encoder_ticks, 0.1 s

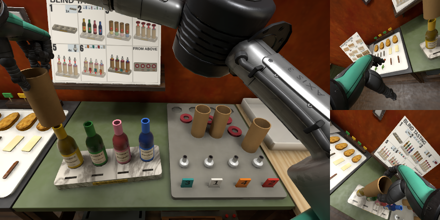R joints 116 -3 -87 67 72 -96 82, 535 114 360, -1 1 -100, 97 -25 -1, 51, tips 15 13 124, 24 79 125, 6 79 125, -11 43 56, -22 42 51. L joints 80 99 -67 126 78 -63 32, 431 370 241, 0 0 -100, -100 0 0, 96, tips 15 12 123, 21 -106 124, 4 -106 125, -13 -107 122, -28 -104 102. Torso joints 270. Base. Head -22 33. Camera 126 -31 536, 72 -31 -62, -37 -93 4
3368,2013,1063,2816,2865,959,2984,51,15,13,124,24,79,125,6,79,125,-11,43,56,-22,42,51,2956,3170,1289,3485,2931,1336,2415,96,15,12,123,21,-106,124,4,-106,125,-13,-107,122,-28,-104,102,270,0,0,2048,1803,2426

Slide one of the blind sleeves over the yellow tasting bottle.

3359,2005,1048,2815,2863,978,3007,36,15,34,122,22,68,124,6,67,123,-11,43,55,-22,42,51,2956,3170,1289,3486,2931,1336,2416,96,15,12,123,21,-106,124,4,-106,125,-13,-107,122,-28,-104,102,271,0,0,2048,1804,2425
